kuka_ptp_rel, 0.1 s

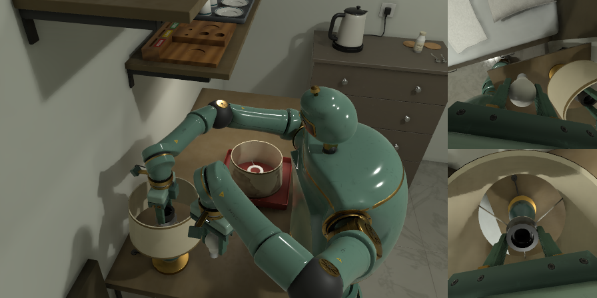R joints 116 2 -97 62 -110 112 -142, 566 10 233, 0 0 -100, -26 -96 0, 55. L joints 147 45 -111 112 160 -111 144, 427 203 325, 0 0 -100, 72 -69 0, 43. Torso joints 251. Base. Camera 450 787 1083, -6 -78 -62, -100 6 1

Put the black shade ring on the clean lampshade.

R: PTP_REL {A1 -0.05, A2 0.16, A3 0.02, A4 0.30, A5 -0.02, A6 -0.09, A7 0.18}
R: GRIP(39.9)
L: GRIP(35.8)
